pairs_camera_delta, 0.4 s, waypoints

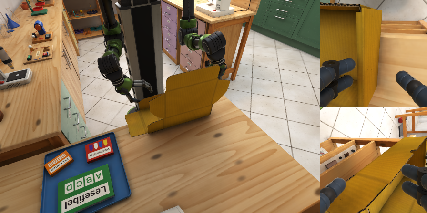R -75 -57 871, 81 34 48, 56 -68 -47, 69, tips 0 -44 145, 12 43 147, -12 43 146. L 233 -78 855, -24 82 51, 92 3 39, 51, tips 0 37 146, 12 -31 147, -12 -33 147. Base. Camera 1407, -5 -72 -69

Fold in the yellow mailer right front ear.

R: rotation rx=-0.4 ry=-0.1 rz=+0.0 grip=+1 thumb thumb_x=+0 thumb_y=+0 thumb_z=+0 index index_x=+0 index_y=+0 index_z=+0 middle middle_x=+0 middle_y=+0 middle_z=+0 | L: position x=-31 y=+0 z=-27 rotation rx=+0.9 ry=+22.8 rz=+9.6 grip=+19 thumb thumb_x=+0 thumb_y=+8 thumb_z=+0 index index_x=+0 index_y=-13 index_z=-1 middle middle_x=+0 middle_y=-10 middle_z=+0 | base forward=+0 left=+0 turn_left=+0.0
